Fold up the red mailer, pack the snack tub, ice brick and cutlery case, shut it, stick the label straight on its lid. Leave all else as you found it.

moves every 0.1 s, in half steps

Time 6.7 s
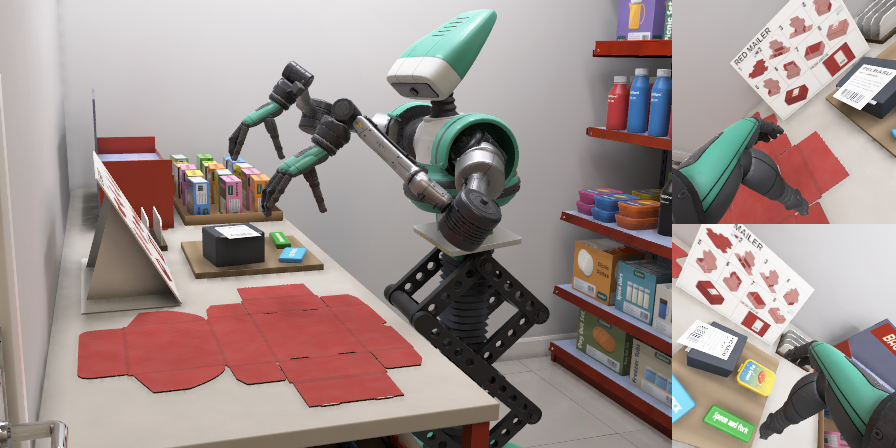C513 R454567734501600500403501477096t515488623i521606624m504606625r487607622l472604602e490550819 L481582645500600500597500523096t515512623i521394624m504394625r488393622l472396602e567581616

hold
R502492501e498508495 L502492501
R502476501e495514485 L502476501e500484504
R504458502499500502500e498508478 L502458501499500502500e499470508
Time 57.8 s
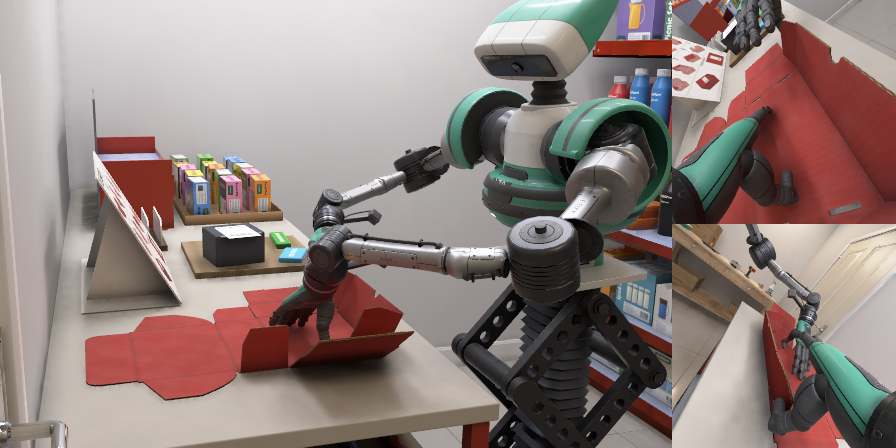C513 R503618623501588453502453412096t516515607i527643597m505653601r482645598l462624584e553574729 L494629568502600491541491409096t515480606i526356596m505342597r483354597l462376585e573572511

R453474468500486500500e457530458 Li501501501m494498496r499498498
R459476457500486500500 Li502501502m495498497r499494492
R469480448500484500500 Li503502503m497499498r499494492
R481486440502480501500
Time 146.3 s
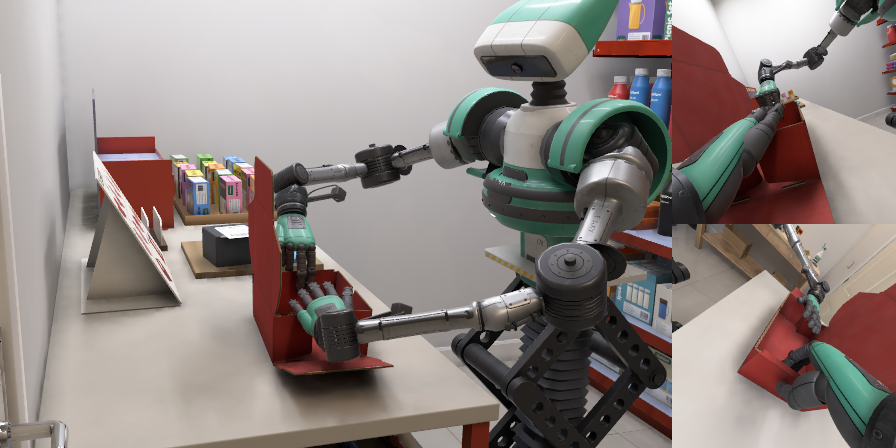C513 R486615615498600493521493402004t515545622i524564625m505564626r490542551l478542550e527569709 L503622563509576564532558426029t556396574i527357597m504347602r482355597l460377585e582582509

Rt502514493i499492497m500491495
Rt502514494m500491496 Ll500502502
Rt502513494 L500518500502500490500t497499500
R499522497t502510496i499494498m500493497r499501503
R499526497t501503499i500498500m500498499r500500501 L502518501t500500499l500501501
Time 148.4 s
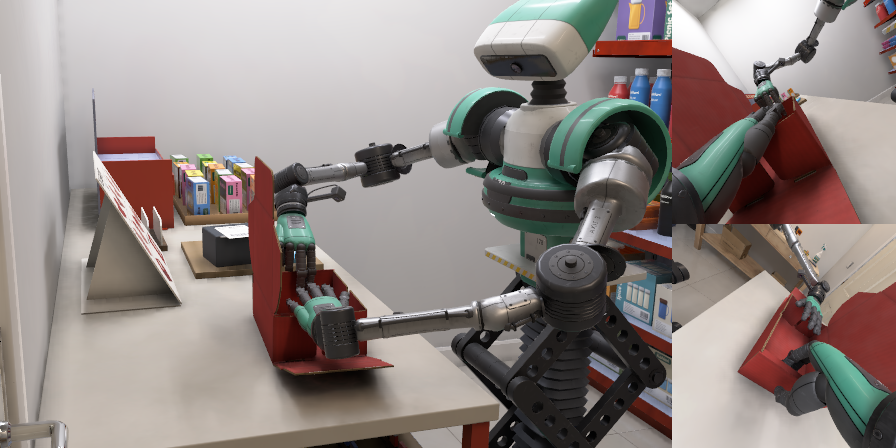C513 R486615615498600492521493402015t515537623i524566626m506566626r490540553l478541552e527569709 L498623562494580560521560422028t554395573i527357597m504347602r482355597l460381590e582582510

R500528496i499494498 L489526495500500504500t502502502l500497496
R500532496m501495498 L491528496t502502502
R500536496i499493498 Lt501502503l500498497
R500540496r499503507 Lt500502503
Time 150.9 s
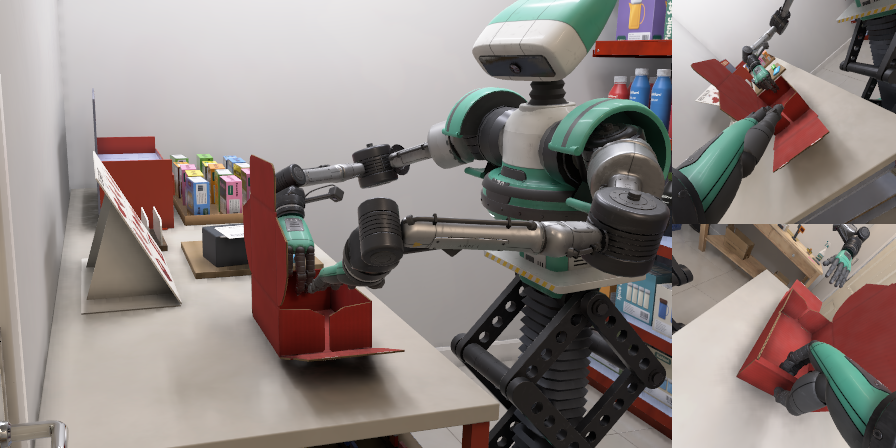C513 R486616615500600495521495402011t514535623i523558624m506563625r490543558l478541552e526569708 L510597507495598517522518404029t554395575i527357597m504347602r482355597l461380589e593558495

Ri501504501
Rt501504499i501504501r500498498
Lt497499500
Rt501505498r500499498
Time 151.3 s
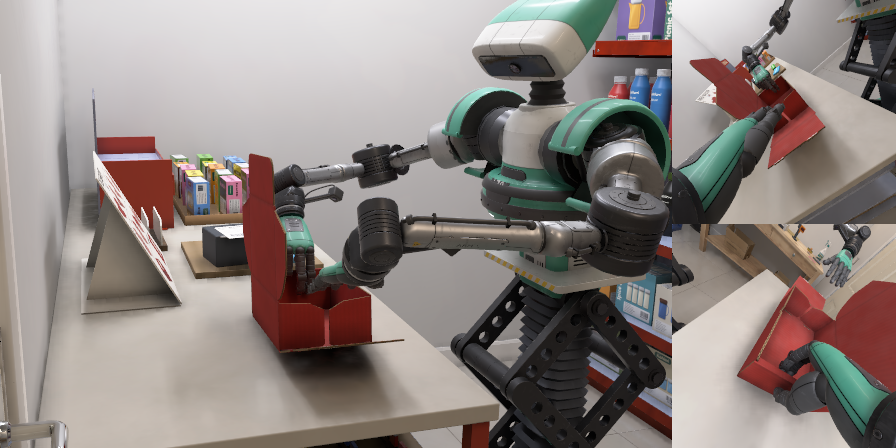C513 R486616615500600496521496402014t515535624i524562625m506564625r490541556l478541552e526569708 L510597507495598517522518404029t554396575i527357597m504347602r482355597l461380588e593558495

Rr500499498 Lt498499500
R503506499501500498500t501499501i500497501m500496501r500499510l501498508 L508510486496500498500t502501500
R502504496504500500500t501497501 L523528460493498497500
R502506494508500501500i500495500m500495500 L539548432489494495500t501500500
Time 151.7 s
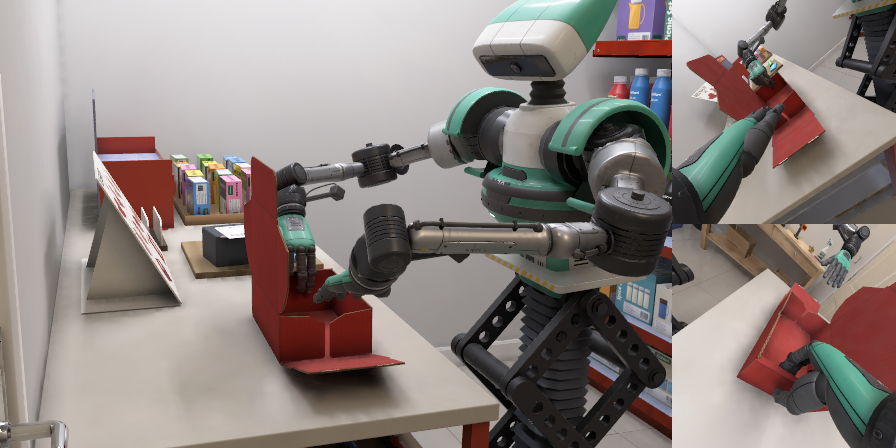C513 R487615614499600498522498402013t515533624i524560626m506561626r491540563l479539559e525569707 L513601502496599513524514404029t555396575i527357597m504347602r482355597l461379588e595558494

R500512496513500501500t500498500i500493499m500494499 L549562412485494494500
R500512494512500498500i500493500m500499500 L546576415485494494500
Rt500504499i499498499m500499499 L536588439489496495500t498499500
Rt501513496i498496497m500495497r499501501l500501498 L520592467493498497500t497499500
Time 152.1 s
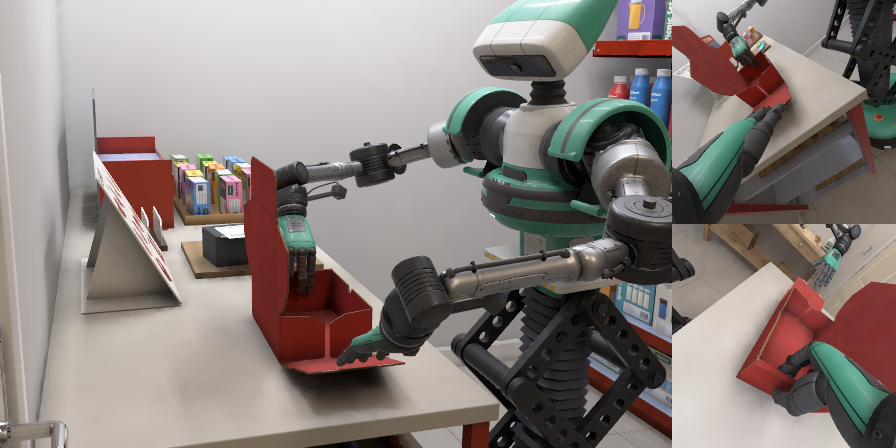C513 R487615613498600503521503402008t515533624i524555625m506558625r490540563l479539560e524568705 L522617486500600505528505404029t555396574i527357597m504347602r482355597l461379588e599560494

Rt502523491i498491495m499490495r499501499l500500497 L506584492t497499500e493520508
Rt503529488i498487494m499488494r500501497l501500497 L492560525t499500500e498512506
Rl501501497 L480528565497500501500t502501500
Rr500501497l501501497 L477502577
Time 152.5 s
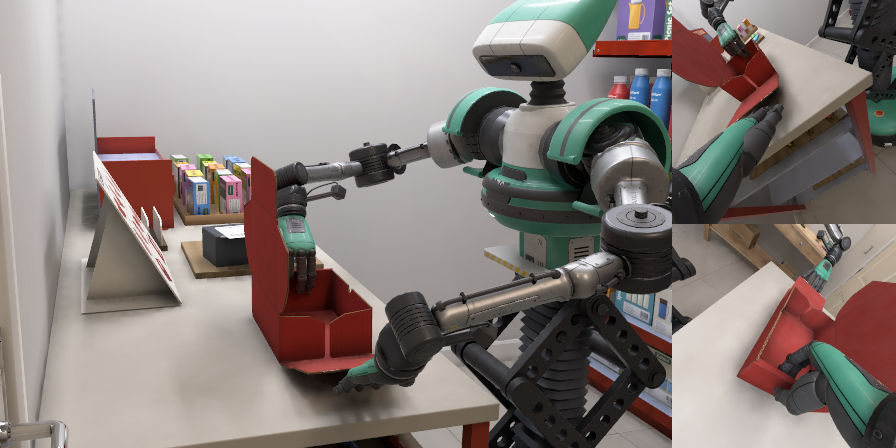C513 R487615614498600504521504402004t515536624i524554624m506555623r490542560l479540556e524568705 L520627494500600503528503404029t554396574i527357597m504347602r482355597l461379588e599564494

L484484554
Rr500501497l500500498 L489476532
Rt503527488l500500498 L490472530
L489470539
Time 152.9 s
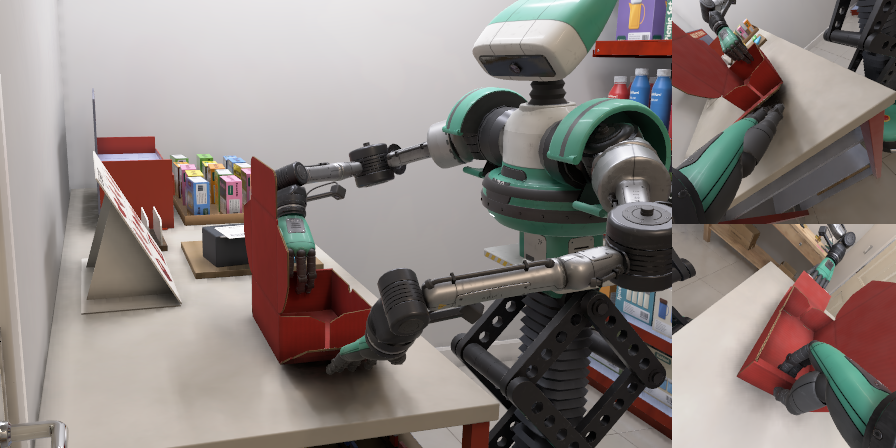C513 R487616614499600504521504402004t515536624i524554624m506555623r490543557l479540553e524568705 L518622502500600503528503404029t555396574i527357597m504347602r482355597l461379588e600563494

Rr499501499l500501498 L485468548
L485472546502500501500
L487478536504500502500
L491480533508500501500m500499500
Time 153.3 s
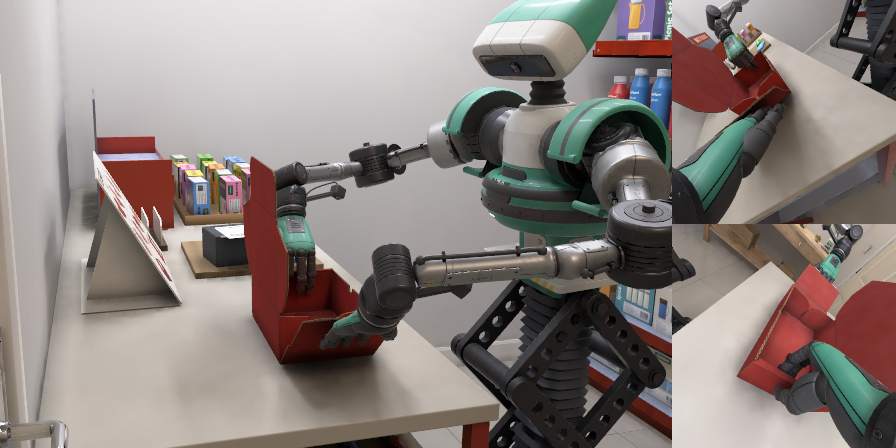C513 R487616614499600503521504402004t515536623i524554624m506555623r490543556l478541551e524568705 L515617510499600504528504404029t555396574i527357597m504347602r482355597l461379588e600562494

L487478542514500503500
L484476550517500505500m501500501
L482476553517500505500m501500500e493500501
L487480542512500503500m500501501l499498497
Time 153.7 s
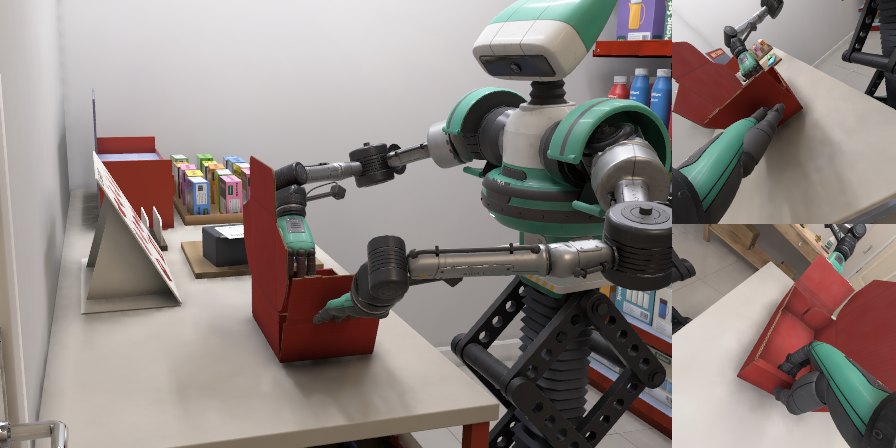C513 R487615614499600504521504402004t515536623i524554624m506555623r489543556l478541551e524568705 L512612521496599515528516405029t555396574i527357597m505348604r482355597l461379588e599563494

L493490521m500501501
Lm500499498
L500500500
Lm501497496
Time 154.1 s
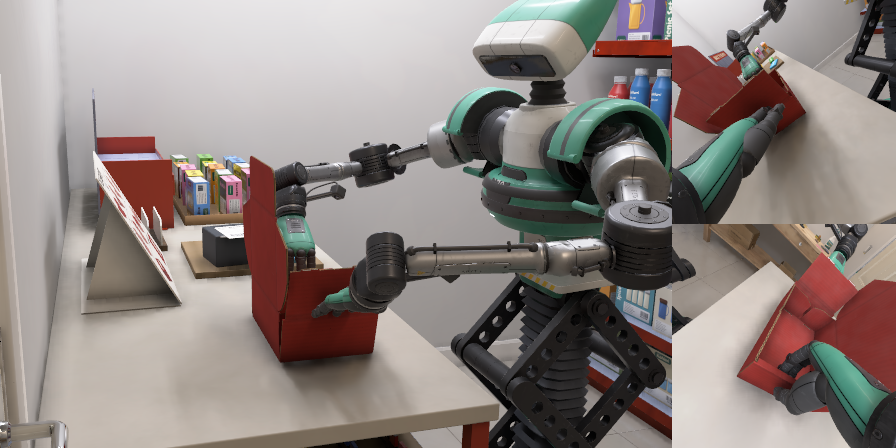C513 R487616614499600504521504402004t515536624i524554624m506555623r489543556l478541551e524568705 L512611523496599516528517405028t555396574i527357597m504350605r482355597l460379588e599562494

Lm501496495
Lt503502501i499502502m500498498l500499499
Lt519519511i499509510m500505505r500509508
Lt521547530i498518517m501520515r502545523l502519513
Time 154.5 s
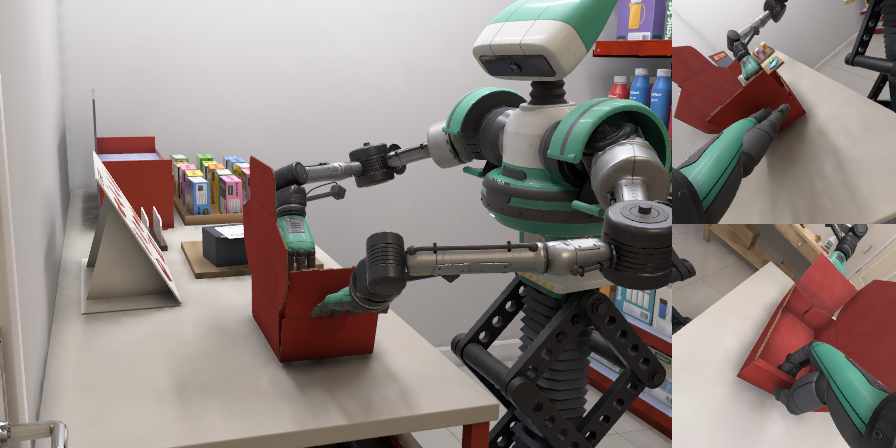C513 R487615614499600503521504402004t515536623i524554624m506555623r489543556l478541551e524568705 L512611523496599516528517405034t568407581i526362603m504353608r483362604l460380589e599562494

Lt499575543i498531523m502530518r505588506l511560513
Lt456588539i498524516m502536514r507589461l517577483
Lt442570519i499518509r506553451l513555458
Lt460541503m500514502l510518465
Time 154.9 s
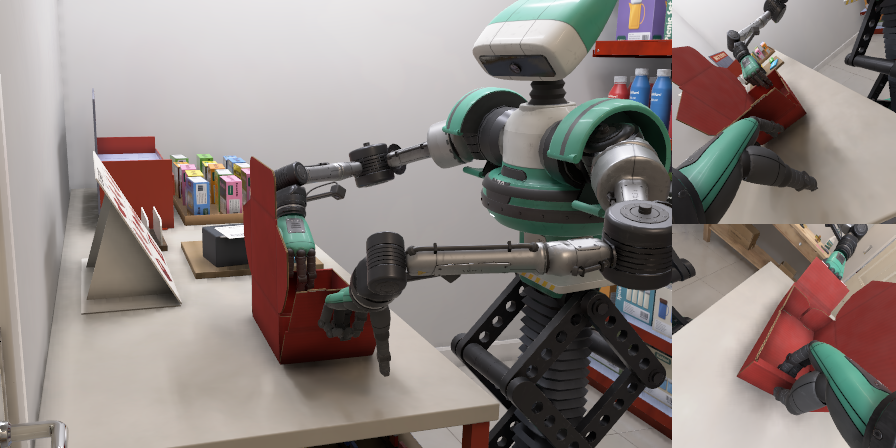C513 R487616614499600504521504402004t515536623i524554624m506555623r489543556l478541551e524568705 L512611523496599516528517405094t528502626i524394624m506392625r490460574l477461569e599562494

Lm500506500l504502486
Lt492506498r500500494l502500495
L496500505506500502500t494492501i500504500m500505500r500499495l501500496
L494500515517500505500t496486501i500509500m500509500
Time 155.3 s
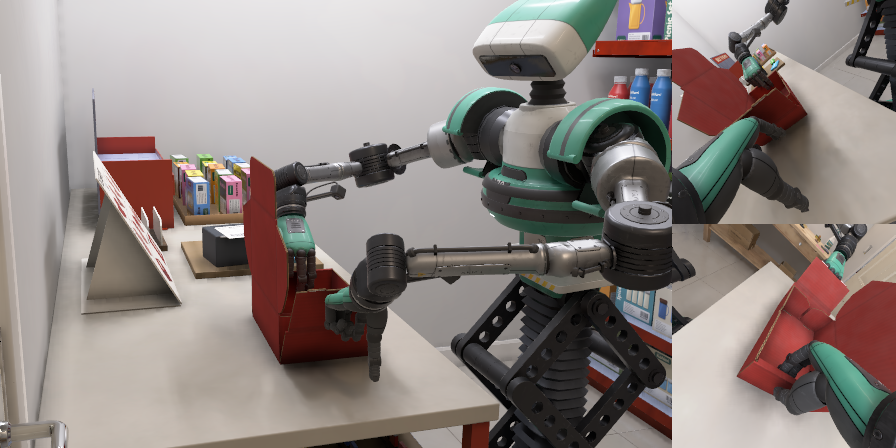C513 R487616614499600503521504402004t515536623i524554624m506555623r489543556l478541551e524568705 L511611523495598519527520406091t516507624i523402627m506399625r490460567l479461560e599563494

L491500522526500506500t499487501i500508499m500512500
L492498525527500507500t500491500i500505498m500512500
L492496525529500510500t500491500i500506499m500512500
Rt504528487i497489495m499489494l500501499 L491494527529500510500t500489500i500511500m500512500
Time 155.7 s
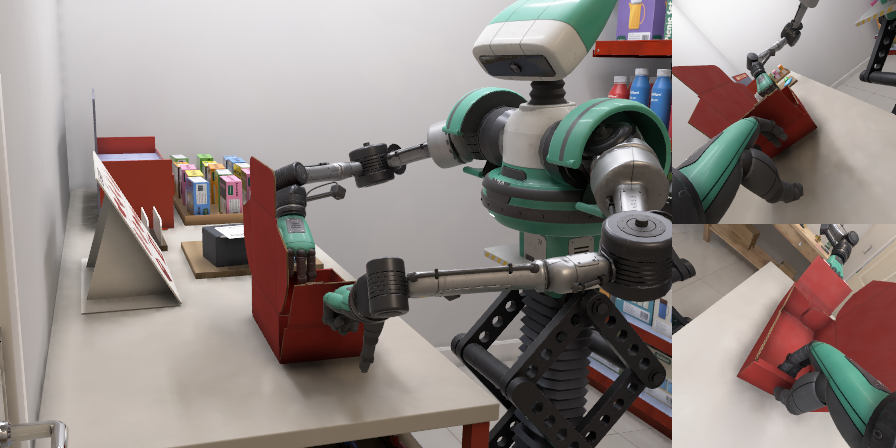C513 R487616614499600504521504402004t515536623i524554624m506555623r489543556l478541551e524568705 L510610529489592538525540412063t515492625i523412625m506416626r490460566l479461560e599566495

L491494527527500507500t500491500i500512500m500505500
L491494527526500506500t500498500i500505500m500504500
L491496527523500507500t500498500i500503500
L492496525519500506500t500498499i500502500m500503499
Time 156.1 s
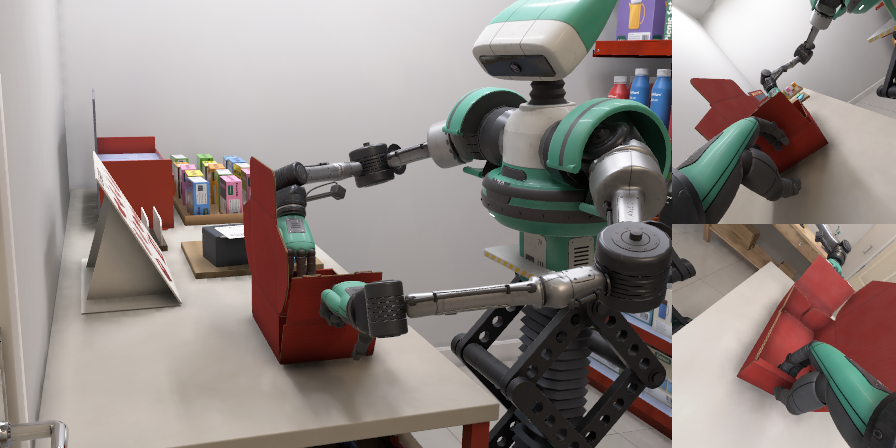C513 R487616614499600504521504402004t515536623i524554624m506556623r489543556l478542551e524568705 L508609535485583554523556420050t515486625i523421625m506422625r490460566l479461560e598571497

L492494525517500505500t500486498i500508499m500507498r500500497l500499498
L493494523516500504500t501475495i499513498m500511497l501500497
L493496521514500503500t500503500i500498500m500496501r500500501l501500500
L495496517512500503500m500490502l500500502
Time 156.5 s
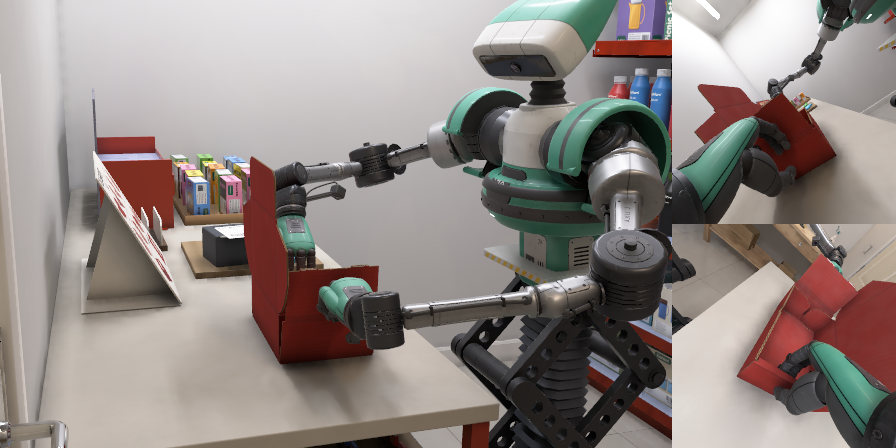C513 R487616614499600504521504402004t515536623i524554624m506556623r489543556l478542551e524568705 L506608540483576562521565427033t516475623i523426625m506427624r490460565l479461559e597574499

L496494516507500503500m500488502
L495494513506500502500m500492501
L496496509504500502500
L498498506
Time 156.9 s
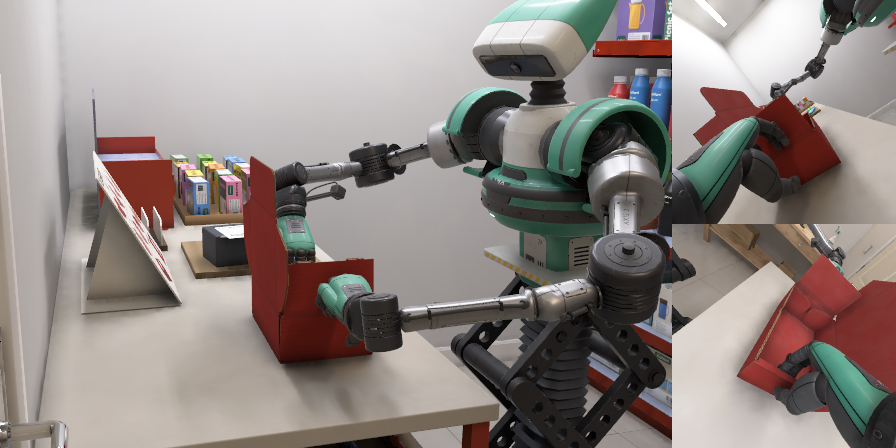C513 R487616614499600504521504402004t515536623i524554624m506556623r489543556l478542551e524568705 L506606542481573565520568429050t515485624i523422625m506419626r490460566l479461560e597575499

Lm500499500
hold
Lm501500500
L497500507502500501500m500501500
